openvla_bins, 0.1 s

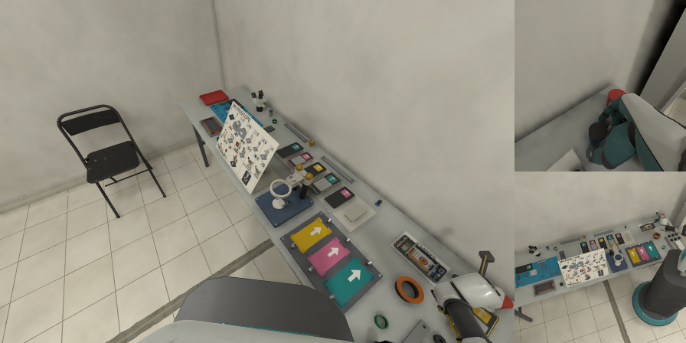R 746 393 665, 24 23 94, 88 36 -32, 30, tips 15 16 125, 15 78 125, 6 44 74, -10 40 66, -22 39 60. Base. Camera 783, 0 -65 -76

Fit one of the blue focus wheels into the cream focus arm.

128 128 128 128 128 128 57 128 131 128 128 126 128 128 128 128 128 128 128 128 128 128 128 128 128
